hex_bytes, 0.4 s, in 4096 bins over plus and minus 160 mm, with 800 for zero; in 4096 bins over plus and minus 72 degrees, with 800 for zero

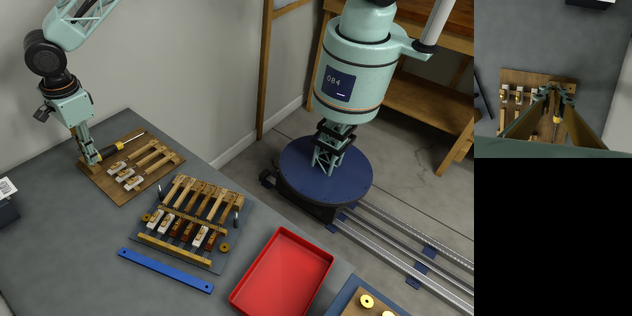R -443 714 699, 0 100 -1, -74 0 67, 7. Base. Camera 785, 1 72 70, 100 -1 0

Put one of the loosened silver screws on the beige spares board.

80780A84C7F67F5800FFF800800800
